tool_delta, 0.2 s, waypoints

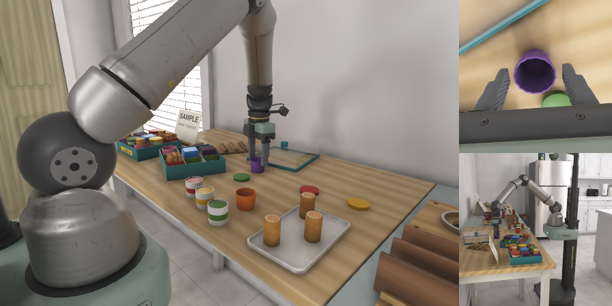R 87 295 833, 0 100 0, 46 0 -89, 63. Base. Camera 339, 0 31 95, 100 1 0

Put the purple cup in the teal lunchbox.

R500500500500500500484 B500500500
